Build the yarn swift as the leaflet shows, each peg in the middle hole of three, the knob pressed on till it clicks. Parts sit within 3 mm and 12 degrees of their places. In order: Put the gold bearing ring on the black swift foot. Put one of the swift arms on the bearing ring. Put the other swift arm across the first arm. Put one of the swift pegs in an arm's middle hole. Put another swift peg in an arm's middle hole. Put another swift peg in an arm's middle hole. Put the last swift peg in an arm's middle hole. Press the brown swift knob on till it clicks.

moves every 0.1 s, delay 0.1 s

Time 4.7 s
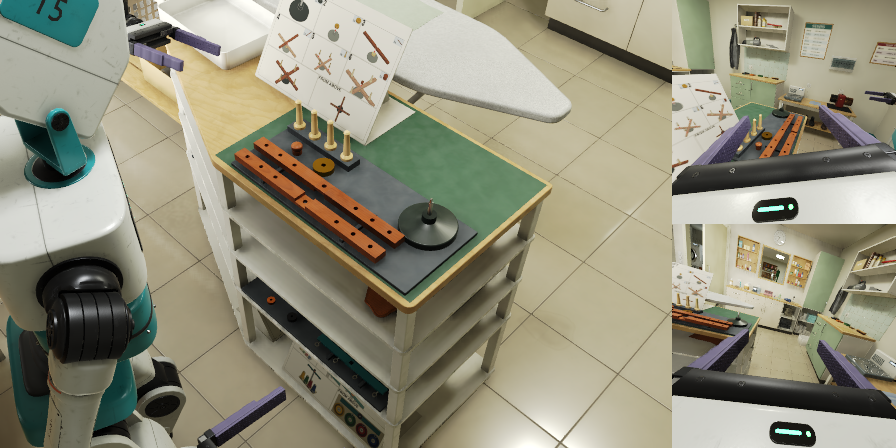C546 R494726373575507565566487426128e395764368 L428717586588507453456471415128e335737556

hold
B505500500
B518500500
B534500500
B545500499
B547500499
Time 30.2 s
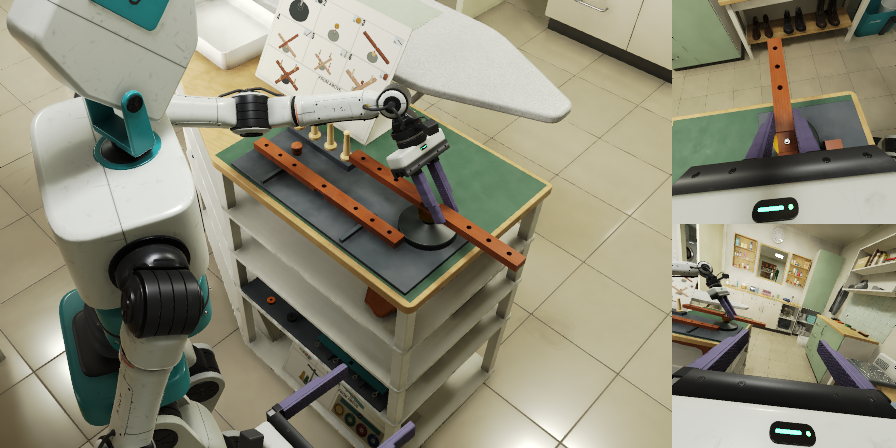C546 R517726383576507565565487425128e418764378 L560764509543579456428500430032e458724546

hold
hold
L500500500500500500519
hold
hold
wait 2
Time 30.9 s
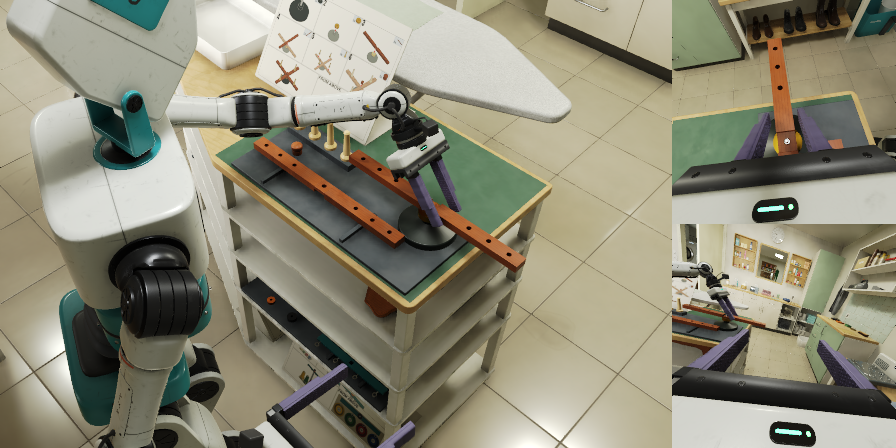C546 R517726383576507565565487425128e418764378 L560765509543579456428500430051e458725546

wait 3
L495490505
L490480510
L484477514
L477480515
L469487518
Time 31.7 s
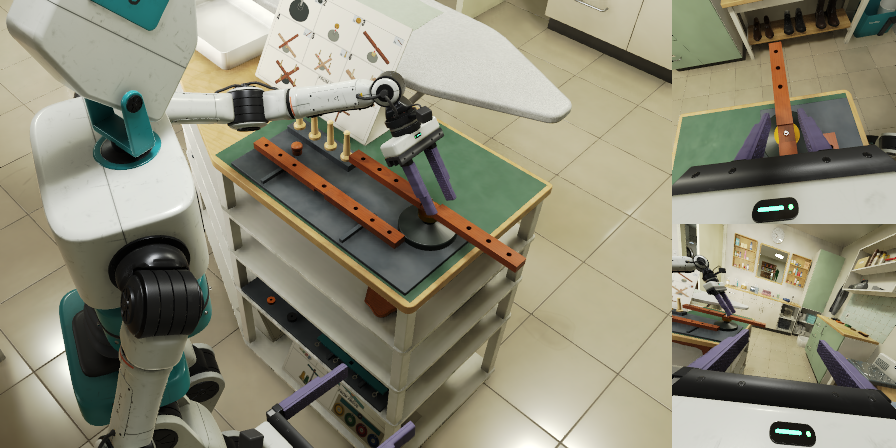C546 R517726383576507565565487425128e418764378 L556758513544579456429500430051e455724551

L463493521
L458498523e467514526
L454501523e462515525
L452502524500500501500
L452502524
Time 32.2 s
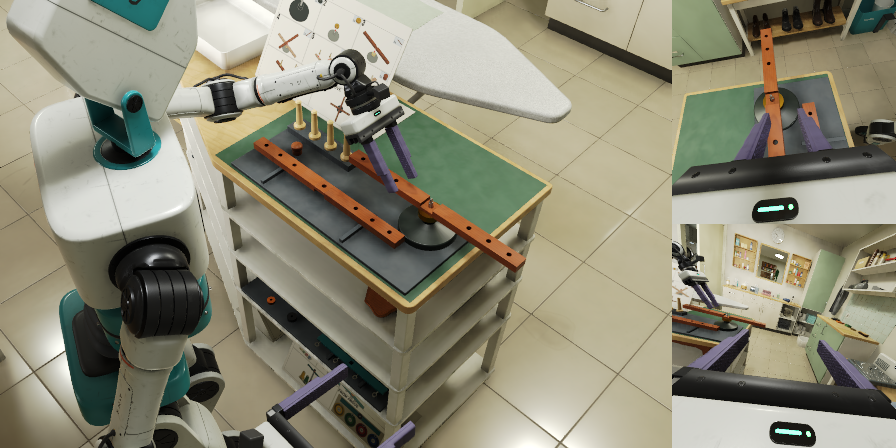C546 R517726383576507565565487425128e418764378 L535754524544578456429501430051e437730566

L452503524
L452504524
L453506523
L455510521
L466518515
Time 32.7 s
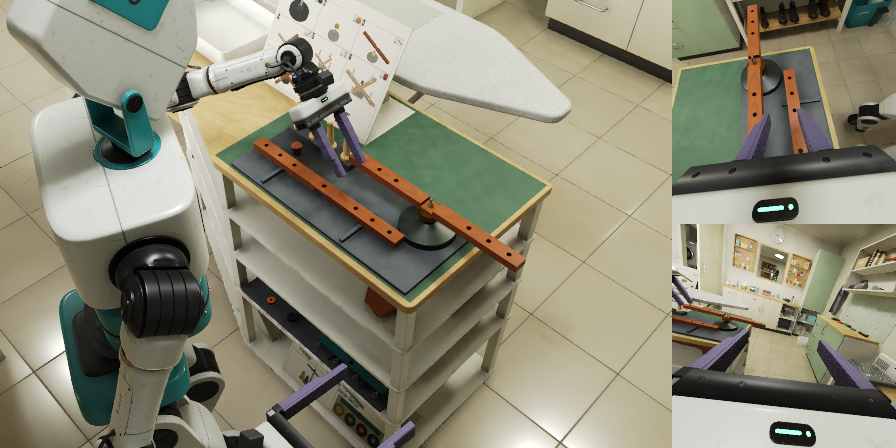C546 R517726383576507565566487425128e418764378 L506756539544579457429501429051e405732580

L478523508
L490522503
L498517499
L501511498
L501506499
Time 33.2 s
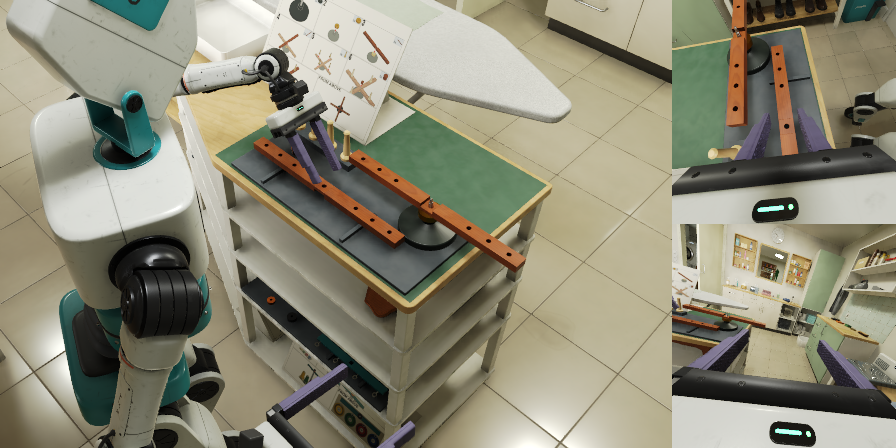C546 R517726383576507565565487425128e418764378 L498765542543579456429500430051e396733580

L501503500
hold
hold
hold
hold
L505508495
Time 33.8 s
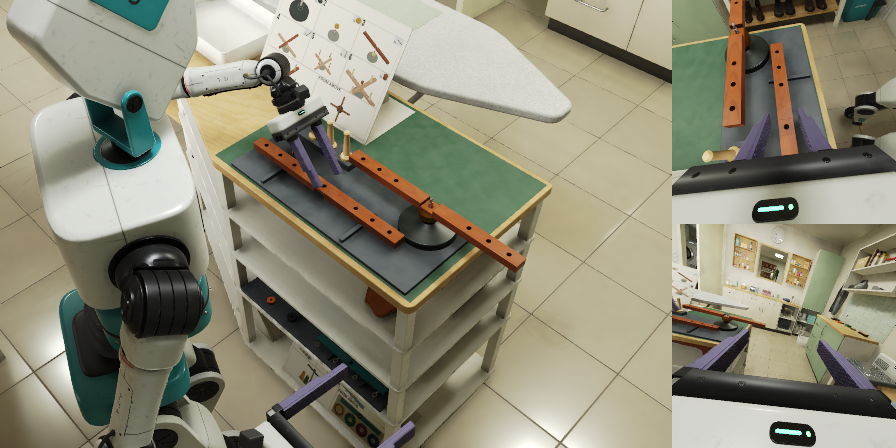C546 R517726383576507565565487425128e418764378 L498767541543579456429500430051e397733579

L509516491
L510517490e508513491
L509516491
L507512493
L504508495
